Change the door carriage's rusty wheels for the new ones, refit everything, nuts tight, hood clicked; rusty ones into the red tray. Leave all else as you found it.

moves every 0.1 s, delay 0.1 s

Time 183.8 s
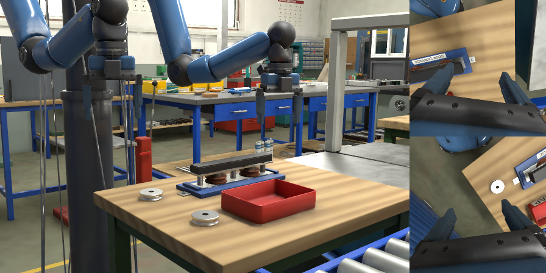C510 R448532491500600500597500524094e392498542 L548543553500600500597500525094e481508589

hold
R499506501500489500500 L494503497500513500500
R497517502500472500460 L484509493500532500460
R489526506500462500460 L472511487500544500460
R479531511500460500460 L461509481500547500460
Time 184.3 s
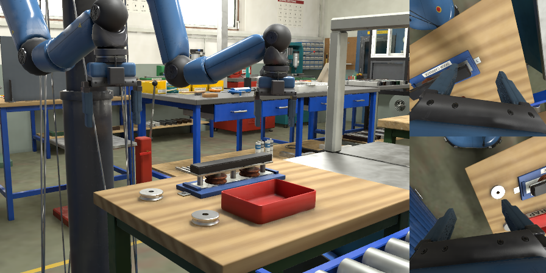C510 R447537491500600500586500551090e391499543 L543546550500600500600500493073e479509590

R471528516500459499466 L455507478500547500470
R465521520500459499500 L453505478500547500500
R464514521500460500500 L453504479499547500500
R466509520500459501500 L454503479499547501500
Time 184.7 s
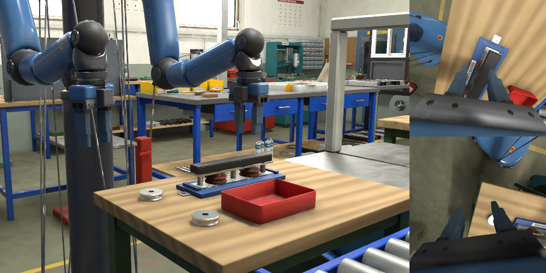C510 R434548499501600500540500592054e379506552 L523549540501600501569500428036e469511593

R472505516500459500500 L455503478500547501500
R480503512500460500500 L455502477500547500500
R489501507500470501500 L454502477500547500500
R496500502500487501500 L454501477500547501500
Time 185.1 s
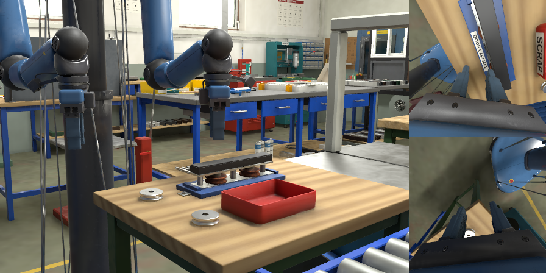C510 R423550505501600500481500598049e369510561 L503550531501600500503500400036e463512596

R499500500 L456501478499547501500
L459501479499547501500
L466500483500547501500
L475499487500547501500
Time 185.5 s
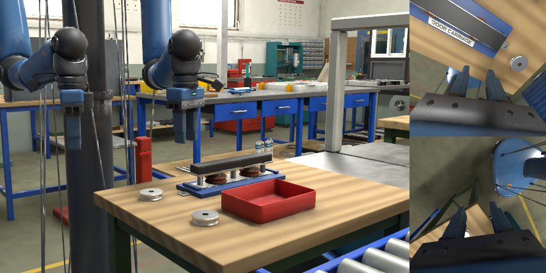C510 R422550505500600500475500597049e368510561 L484551521501600500436500424036e462512596

L486500492500534501500
L495500497500515501500
hold
hold
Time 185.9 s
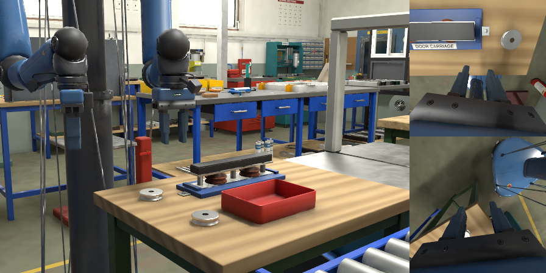C510 R422550505500600500475500597049e368510561 L479551519500600501410500456036e462511594

hold
hold
B502503505
B507512517
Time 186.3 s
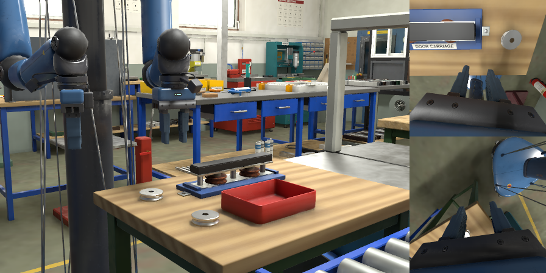C510 R422550505500600500475500597049e368510561 L479550519500600500411500455036e462511594

B514523533
B519534547
B523542558
B526547565
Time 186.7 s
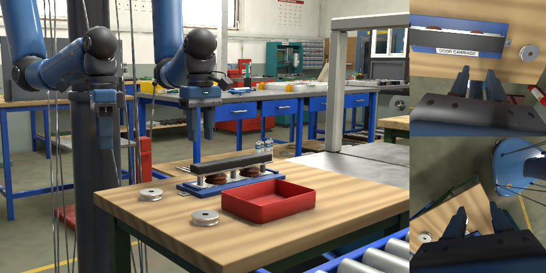C510 R445550505501600500464500593049e382510555 L500550525500600500416500445036e473511596

B526548567
B524546563
B521540557
B517531546
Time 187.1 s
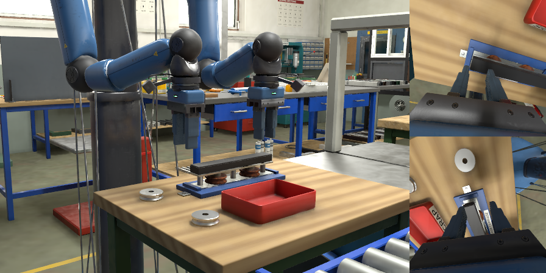C510 R491551510499600500446500584049e417510547 L541551541499600500429499429036e497511606

B512521533
L495498499500500499500 B507511517
hold
hold
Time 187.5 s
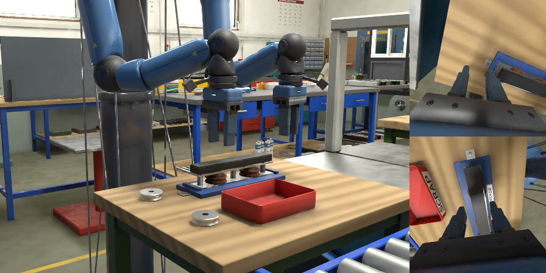C510 R508551516499600500439500579049e435510546 L555551551499600500435499424036e508511613

hold
hold
hold
hold
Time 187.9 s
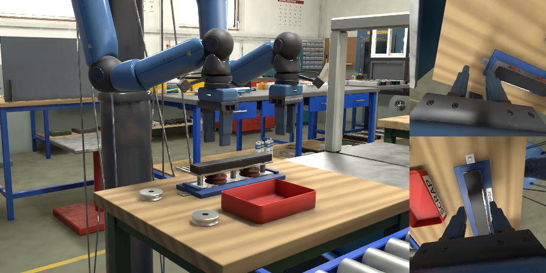C510 R505550515500600500440500580049e434510546 L552550550500600500435500424036e508511613

hold
hold
hold
hold
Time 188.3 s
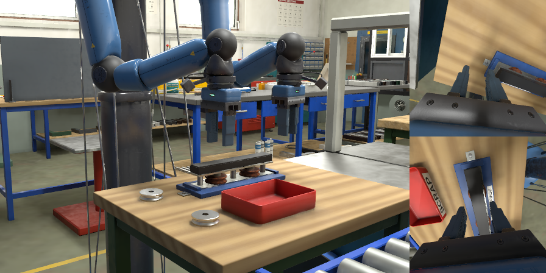C510 R507551516500600500439500580049e435510546 L554551550500600500435500424036e508511613

R499502500 L499502500
R501509501e500509500 L501509500e500509500
R501514501e500516500 L501515501e500516500
R501514500e501516500 L501514501e500516500
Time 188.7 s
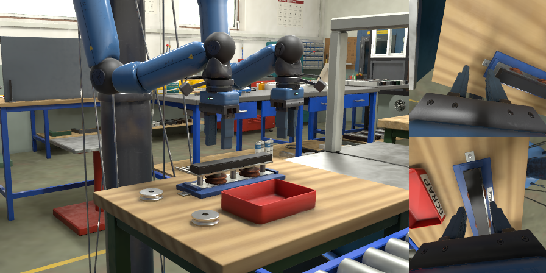C510 R506553516500600500439500580049e435511546 L553553550500600500435500424036e508513613

R500507499e500509500 L500507500e500509500
hold
hold
hold
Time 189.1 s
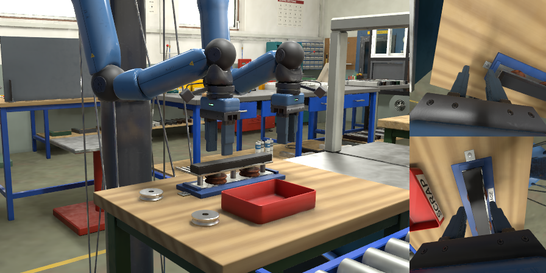C510 R506556516500600500439500580049e435516546 L553556550500600500435500424036e508517613

L500500500
R501501501
R511506507
R523512517
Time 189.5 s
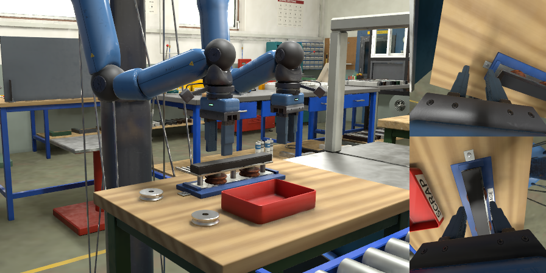C510 R507557516500600500440500580049e435516546 L553556550500600500435500424036e508517613

R524516519
R517517513
R509513506
R502508502
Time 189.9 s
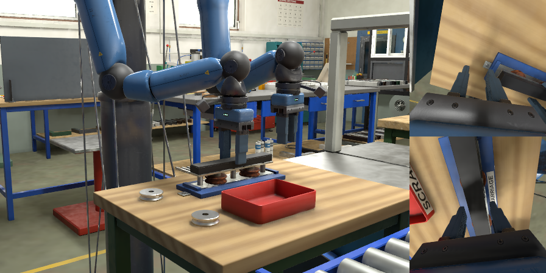C510 R516564523500600500439500580049e440515546 L553556550500600500435500424036e508517613

R499505500
hold
hold
R500499501500500500473
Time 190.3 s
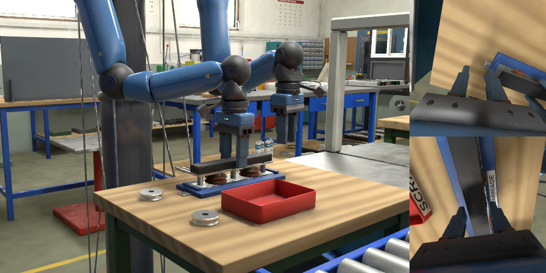C510 R516565523500600500439500580049e440515546 L553556550500600500435500424036e508517613

hold
R500500500
hold
hold
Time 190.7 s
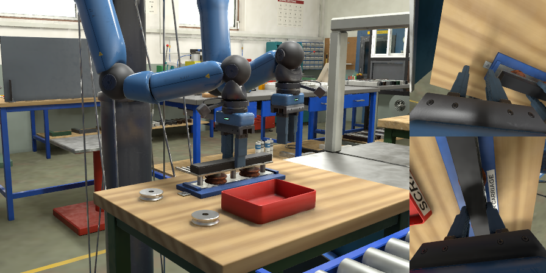C510 R516565523500600500439500580034e440515546 L553556550500600500435500424036e508517613

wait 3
R500497500
R500493500
R500488500
R500483500
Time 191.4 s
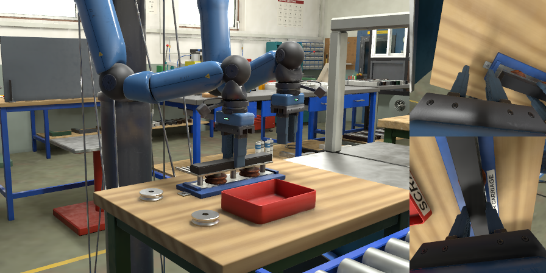C510 R516565523500600500439500580033e440515547 L553556550500600500435500424036e508517613

R499485500
R499490500
R500495500
hold
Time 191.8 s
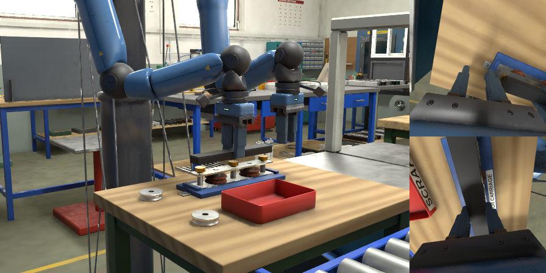C510 R516559523500600500439500580033e441514546 L553556550500600500435500424036e508517613

hold
hold
R493498509
R486499518
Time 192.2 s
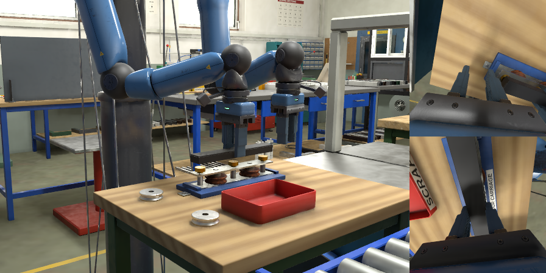C510 R516559523500600500439500580033e441514546 L553556550500600500435500424036e508517613

R480506527
R477514532
R477522531
R480527527
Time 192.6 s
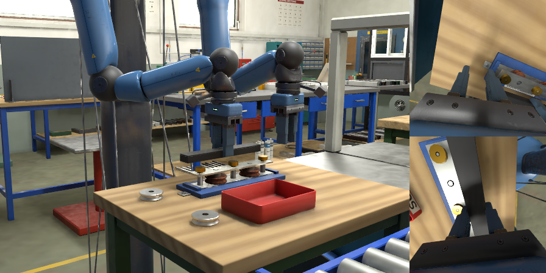C510 R508562534500600500440500580033e431517550 L553556550500600500435500424036e508517613

R486528518
R493527510
R497519504
R499510501
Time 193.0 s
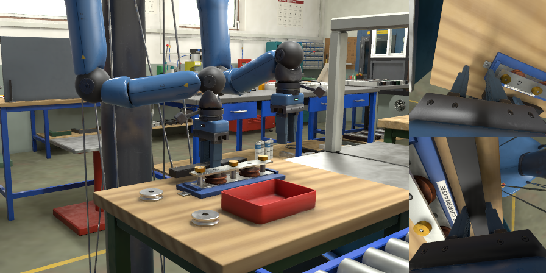C510 R501574542500600500440500580033e422517553 L553556550500600500435500424036e508517613

R500505500
R500502500500500500513
hold
hold
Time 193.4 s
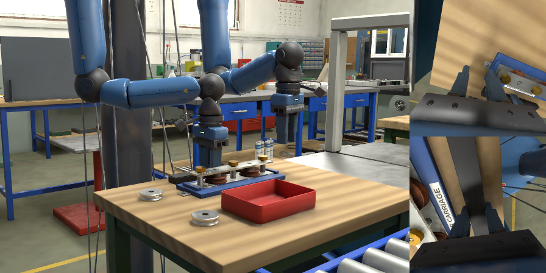C510 R501577543500600500439500580033e422517553 L553556550500600500435500424036e508517613

hold
hold
hold
hold
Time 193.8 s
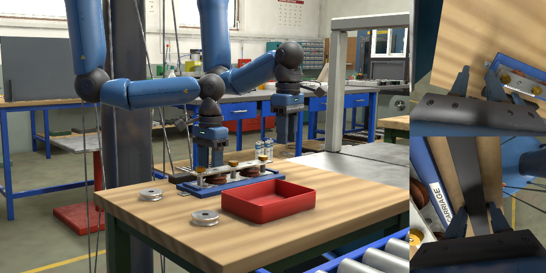C510 R501577543500600500439500580046e422517553 L553556550500600500435500424036e508517613

hold
R500497500
R500493500
R500488500
R498484498500503500500
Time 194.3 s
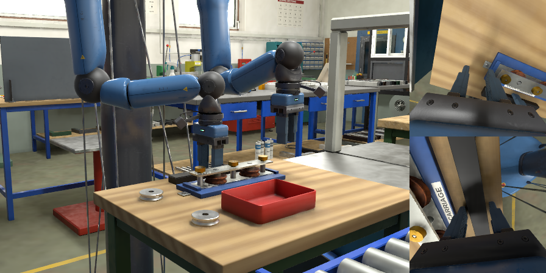C510 R501575543500600500439500580046e422517553 L553556550500600500435500424036e508517613

R493481487500523500500
R486480473500544500490 L498499499500501500500
R480481461500552500500 L489497492500506500500
R476484455500554500500 L477495484500510500500
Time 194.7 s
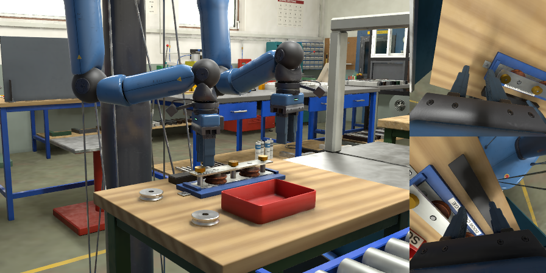C510 R497567534500600500480500598046e420517553 L552556550500600500434500425036e508517613

R474487453500554501500 L466496476500512500500
R474489451499554501500 L459499470500513500500
R475491450499554501500 L456501468500513500500
R475493451499554501500 L456503469500513500500
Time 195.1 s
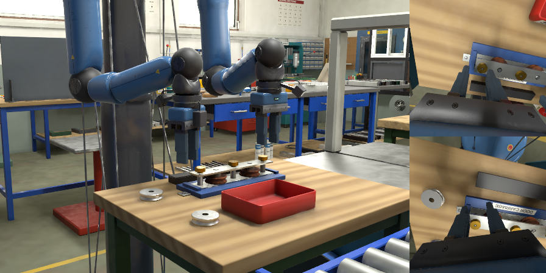C510 R486561513500600501559499580036e418517553 L537555538500600500421500439036e508517610

R476496453499554501500 L458505470500513501500
R478499457499554501500 L462506472499513501500
R484503467499554500500 L471508479499513501500
R489506479499553500500 L481509487500512501500
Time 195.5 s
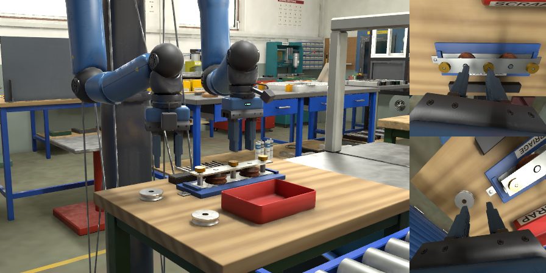C510 R476560493500600500600500510036e422517550 L519557525500600500410500456036e507516603

R495505490500551501500 L491505494500507500500
R499501497500550501500
R500500500499550500500
R500500501499549500500
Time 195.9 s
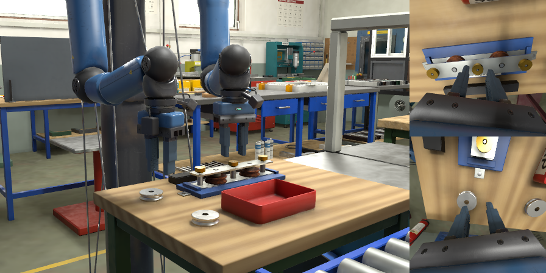C510 R474561489500600500577500436036e423517548 L516559523500600500407500464036e506516600

R500500501500549500500 L500500500
R500500500500549500500
R500500500500549500500
R500500500500549500500
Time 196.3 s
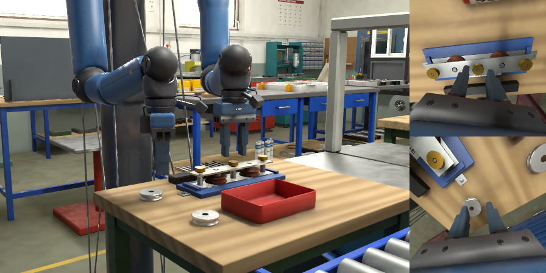C510 R474561489500600500512500401036e422517549 L516559523500600500407500464036e506516601

R500500500500550500500
R500500500500546500500
R500499501500528500500
R500499501500510500500
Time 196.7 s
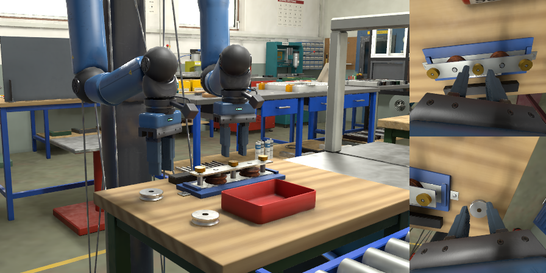C510 R474562489500600500446500416036e422517549 L516559523500600500407500464036e506516601

R500500500
hold
L500501500500501500500
L499505501500502500500
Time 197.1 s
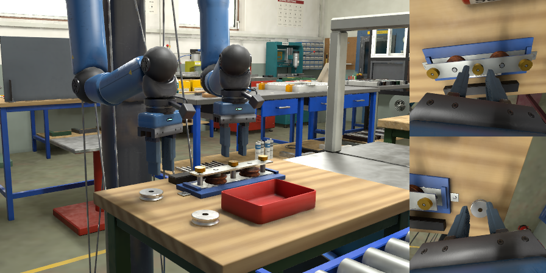C510 R474561489500600500442500418036e422517549 L516559523500600500407500464036e506516601

L499509501500503500500
L499511501500503500500
L500510500
L500508500
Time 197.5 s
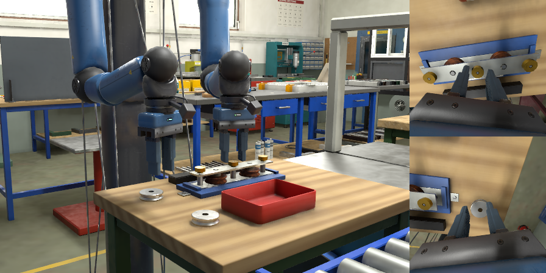C510 R474561489500600500442500418036e422517549 L515564523500600500405500468036e506516601

L500505500
L500502500
hold
L500499500500500500477
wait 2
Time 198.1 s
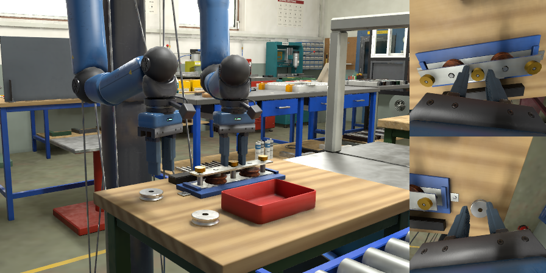C510 R474561489500600500442500418036e422517549 L515565523500600500405500468036e506516602

L500500500
hold
hold
hold
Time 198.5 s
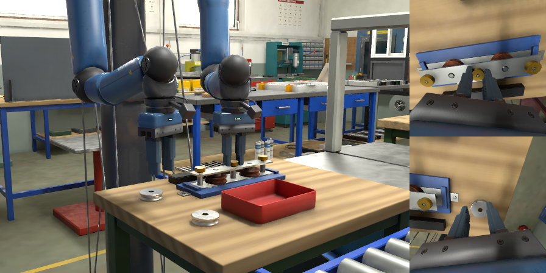C510 R474561489500600500442500418036e422517549 L515565523500600500405500468023e506516602

hold
L500500500500475500500
L500500500500450500500
L500500500500443500500
L500500500500442500500
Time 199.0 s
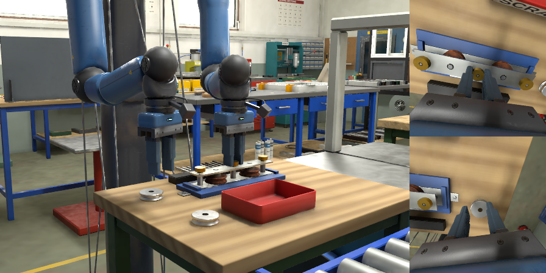C510 R474561489500600500442500418036e422517549 L515565523500600500431500427023e506516602

L500500500500441500500
L500500500500441500500
L500500500500442500500
L500500500500442500500
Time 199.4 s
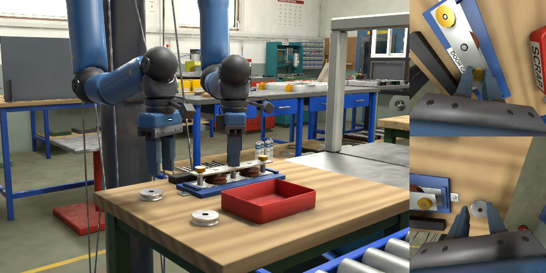C510 R474561489500600500442500418036e422517549 L515565523500600500514500401023e506516602

L500500500500442500500
L500500500500442500500
L500500500500442500500
L500500500500441500500
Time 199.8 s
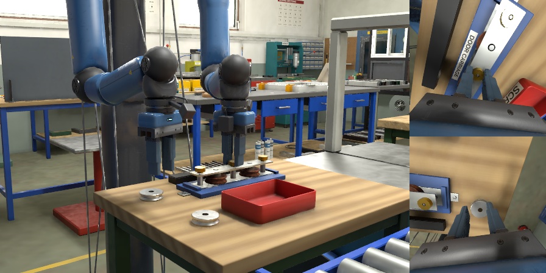C510 R474561489500600500442500418036e422517549 L515565523500600500586500449023e506516602

L500500500500441500500
L500500500500442500500
L500500500500442500500
L500500500500442500500
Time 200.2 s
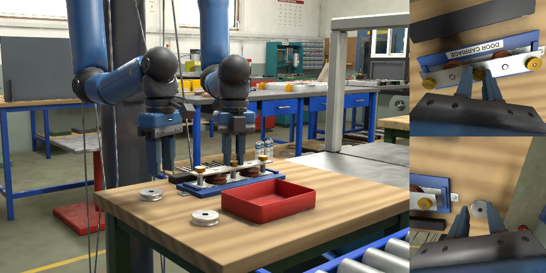C510 R474561489500600500442500418036e422517549 L516565523500600500594500535023e506516602

L500500500500442500500
L500500500500442500500
L500500500500441500500
L500500500500442500500
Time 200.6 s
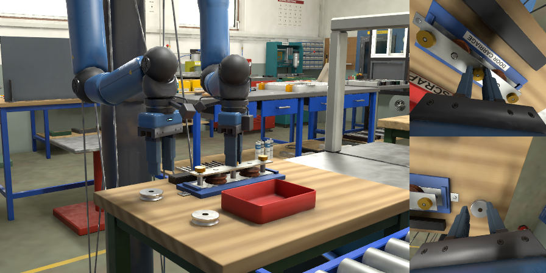C510 R474561489500600500442500418036e422517549 L516565523500600500531500595023e506516602

L500500500500442500500
L500500500500442500500
L500500500500442500500
L500499500500441500500
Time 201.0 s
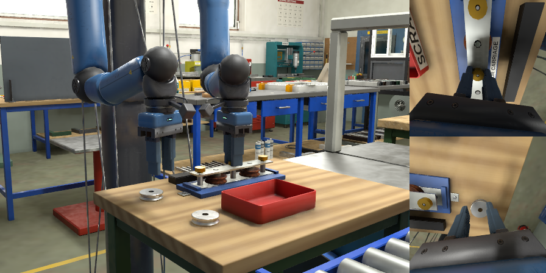C510 R474561489500600500442500418036e422517549 L516565523500600500445500584023e506516602

L500499500500441501500
L500499500500446500510
L500499500500467500508
L500500500500489500500
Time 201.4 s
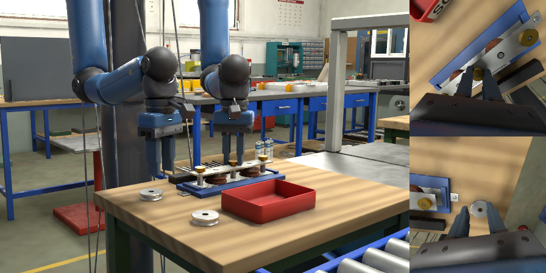C510 R474561489500600500442500418036e422517549 L516565523500600500401500517023e506516602

L500500500500498500500
hold
hold
L500499500500525500500
L500499500500549500500
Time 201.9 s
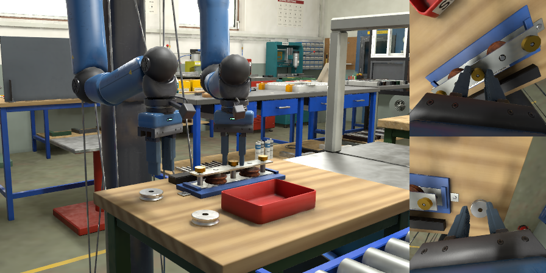C510 R474561489500600500442500418036e422517549 L516565523500600500401500512031e506516602

L499500500500557500500
L499500501500557500500
L500500501500557500500
L501500500500558500500
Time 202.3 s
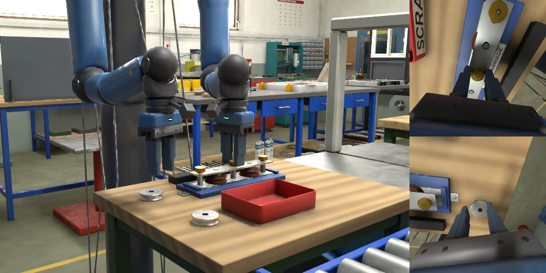C510 R474561489500600500442500418036e422517549 L515565523500600500441500580031e506516602

L500500500500558500500
L500500500500557500500
L500500500500557500500
L500499500500557500500
